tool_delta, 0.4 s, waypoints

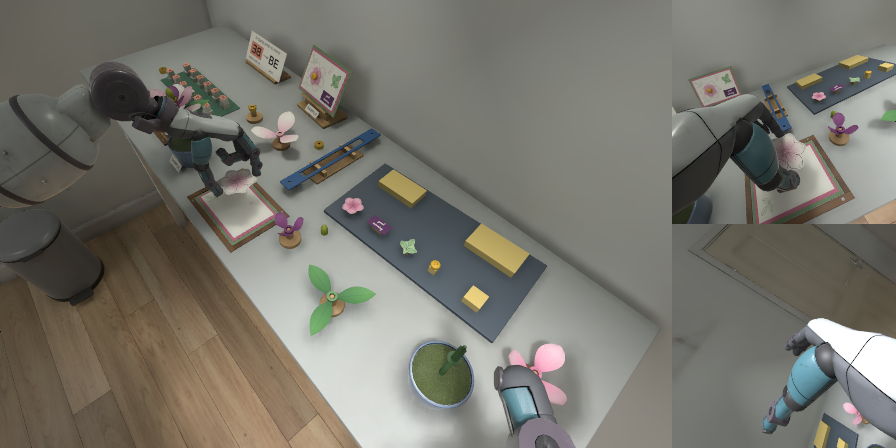R 160 187 12, 31 -7 95, 95 -2 -31, 119, tips 21 -14 152, 30 130 154, 6 130 155. L -207 529 526, 20 95 -24, -79 2 -61, 46, tips 22 -12 153, 21 -103 155, 9 -54 87. Camera 1473, 1 79 61, 100 -1 0

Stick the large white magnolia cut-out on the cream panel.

R500500500500500500500t500500500 L454518523498500504485t500497500i500503500m500500500
